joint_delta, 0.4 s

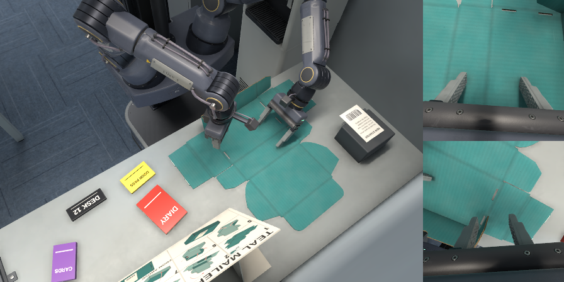R joints -9 33 10 86 -24 70 -2, 497 -122 861, -1 4 -100, 50 -86 -4, 50. L joints 15 50 32 84 -11 49 -76, 541 46 778, 0 -59 -81, -100 -1 0, 88. Torso joints 358. Base. Camera 857 -425 1689, -39 29 -88, 59 81 1

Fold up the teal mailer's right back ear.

R520595430371537489680500 L498506493502493495501501 B500500500
